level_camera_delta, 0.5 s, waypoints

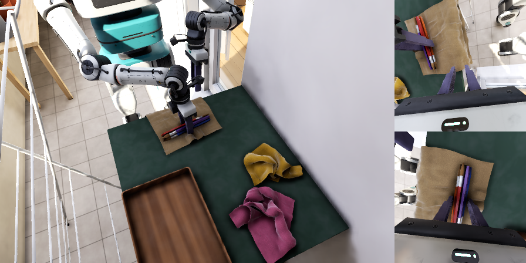R -66 767 567, 5 100 2, 49 -1 -87, 48. L -28 722 741, -3 96 -29, -37 26 89, 30. Base. Camera 784, -3 82 57, 100 3 0

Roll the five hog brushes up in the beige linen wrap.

R500464499500500500503 L538483442499495496503 B500500500
